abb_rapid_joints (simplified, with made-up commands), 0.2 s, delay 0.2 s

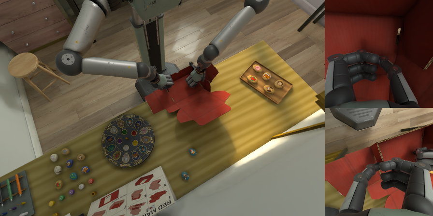R joints 82 55 -112 124 -47 -12 71, 388 -142 68, 4 37 -93, 18 91 37, 0, tips 0 -1 146, 23 11 108, 0 12 108, -23 11 108. L joints 82 20 -115 100 -59 -10 76, 441 55 13, -1 -8 -100, 4 100 -8, 0, tips 0 -8 140, 23 -11 109, 0 -11 108, -23 -11 108. Torso joints 772. Base. Camera 804 -358 976, -31 13 -94, 49 87 -4
T_ROB_R: MoveAbsJ [81.6,54.8,-112.1,124.0,-46.7,-12.1,71.1], v10, fine, tool0;
T_ROB_R: g_MoveTo 0.0;
T_ROB_R: Set_thumb [0.0,-1.1,145.5];
T_ROB_R: Set_index [23.0,10.7,108.4];
T_ROB_R: Set_middle [0.0,11.6,108.0];
T_ROB_R: Set_ring [-23.0,10.7,108.2];
T_ROB_L: MoveAbsJ [82.4,20.4,-115.2,100.2,-59.1,-10.5,75.7], v10, fine, tool0;
T_ROB_L: g_MoveTo 0.0;
T_ROB_L: Set_thumb [0.0,-8.3,139.8];
T_ROB_L: Set_index [23.0,-10.5,108.5];
T_ROB_L: Set_middle [0.0,-11.4,107.9];
T_ROB_L: Set_ring [-23.0,-10.7,108.4];
Set_torso [772.3];
Set_base [0.0,0.0,0.0];

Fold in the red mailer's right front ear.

T_ROB_R: MoveAbsJ [83.3,47.4,-112.8,122.9,-48.6,-11.0,68.4], v150, fine, tool0;
T_ROB_R: Set_thumb [0.0,0.9,144.6];
T_ROB_R: Set_index [23.0,10.8,107.8];
T_ROB_R: Set_middle [0.0,11.5,107.9];
T_ROB_R: Set_ring [-23.0,10.8,108.1];
T_ROB_L: MoveAbsJ [81.4,19.4,-116.3,98.4,-59.4,-10.8,75.5], v50, fine, tool0;
T_ROB_L: g_MoveTo 20.7;
T_ROB_L: Set_thumb [0.0,26.7,153.9];
T_ROB_L: Set_index [23.0,-11.5,109.3];
T_ROB_L: Set_middle [0.0,-11.3,108.0];
T_ROB_L: Set_ring [-23.0,-10.6,108.5];
Set_torso [770.2];
Set_base [0.0,0.1,0.0];
